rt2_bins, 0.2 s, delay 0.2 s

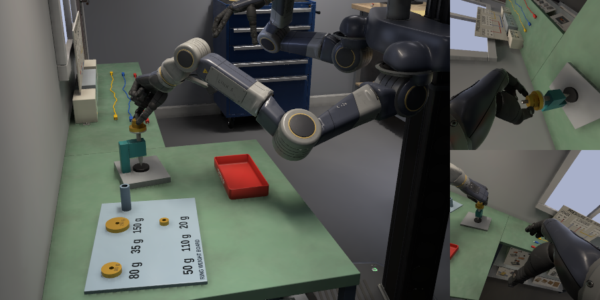R 458 -136 313, 20 23 -95, 98 2 21, 96, tips 15 -12 123, 21 106 124, 4 106 125, -13 107 122, -28 104 102. L 720 135 162, 57 20 -80, -32 95 1, 13, tips 15 -26 124, 15 -65 126, 7 -44 68, -10 -41 60, -21 -40 54. Base. Camera 546 1345 583, -3 -92 -39, -100 4 0

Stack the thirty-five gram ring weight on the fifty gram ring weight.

0 128 128 128 128 128 128 0 128 128 128 128 128 128 128 128 128 128 128 128 128 128 128 128 128 128 128 128 128 188 129 131 128 128 123 128 128 128 131 128 128 130 128 128 130 128 128 128
